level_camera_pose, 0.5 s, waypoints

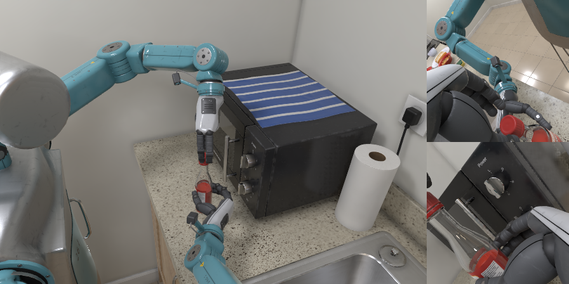R -4 633 663, -48 11 87, 88 1 48, 38, tips 16 19 124, 21 72 126, 4 73 125. L -9 506 670, -1 100 0, -4 0 100, 39, tips 15 -20 125, 21 -73 126, 4 -74 125. Camera 1672, 2 58 81, 100 -3 0
R499658416452511587588501548038t500500500i500500500m500500500 L498626418499600500496500600039t500500500i500500500m500500500

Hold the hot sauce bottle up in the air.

R499658416452510587587501549024t503529492i499483496m501490497 L498629418499600500496500600036t500499500i500501500m500501500
